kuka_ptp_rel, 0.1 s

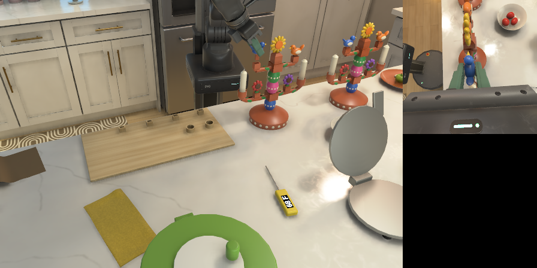R joints 7 36 51 34 103 75, 599 -3 1188, -13 56 -82, 98 21 -1, 20. Torso joints 488. Base. Camera 1571 -359 1613, -79 15 -59, 18 98 0

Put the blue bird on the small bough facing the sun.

PTP_REL {A1 -0.01, A2 0.19, A3 0.49, A4 -0.09, A5 -0.57, A6 -0.39}
GRIP(0.2)
